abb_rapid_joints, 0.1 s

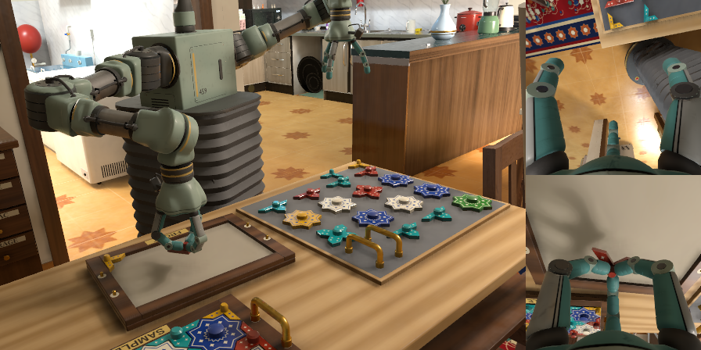R joints 81 77 -89 93 -122 98 121, 424 -521 61, 0 1 -100, 72 70 0, 9, tips 0 -14 132, 9 5 131, -11 6 131. L joints 119 50 -95 112 -108 122 -69, 420 243 299, 0 0 -100, 0 -100 0, 142, tips 0 82 147, 71 -41 147, -71 -41 147. Torso joints 335. Base. Camera 1006 -1123 507, -51 79 -34, 85 53 -6
T_ROB_R: MoveAbsJ [80.8,77.3,-89.5,92.5,-121.9,97.9,121.3], vmax, fine, tool0;
T_ROB_R: g_MoveTo 8.7;
T_ROB_R: Set_thumb [0.0,-13.8,131.7];
T_ROB_R: Set_index [9.4,5.0,131.5];
T_ROB_R: Set_middle [-11.3,5.7,131.4];
T_ROB_L: MoveAbsJ [119.0,49.6,-95.1,111.8,-108.5,122.4,-68.9], vmax, fine, tool0;
T_ROB_L: g_MoveTo 142.1;
T_ROB_L: Set_thumb [0.0,82.0,146.6];
T_ROB_L: Set_index [71.1,-41.0,146.5];
T_ROB_L: Set_middle [-71.1,-41.0,146.5];
Set_torso [334.6];
Set_base [0.0,0.0,0.0];

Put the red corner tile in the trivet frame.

T_ROB_R: MoveAbsJ [79.3,77.7,-87.6,78.2,-120.5,97.7,129.5], vmax, fine, tool0;
T_ROB_R: g_MoveTo 0.0;
T_ROB_R: Set_thumb [0.0,-7.8,128.5];
T_ROB_R: Set_index [3.3,-0.5,126.5];
T_ROB_R: Set_middle [-6.0,1.2,127.4];
